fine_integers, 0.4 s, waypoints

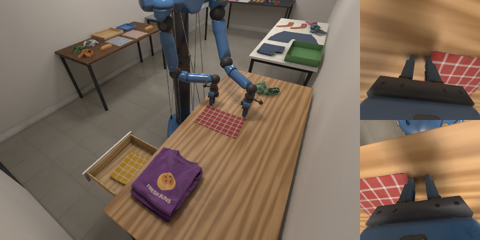R 333 44 822, 3 -6 -100, -48 87 -7, 29. L 582 180 823, 4 -6 -100, 47 -88 7, 29. Base. Camera 1313 -754 1798, -65 32 -68, 48 88 -4
33327,4367,82166,-7761,30276,-1053,2943,58235,18027,82260,29777,7548,402,2942,0,0,0

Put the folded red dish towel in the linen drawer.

33531,4059,83172,-8011,30172,-791,3243,58153,18041,83109,29802,7975,177,3242,-4,-5,3
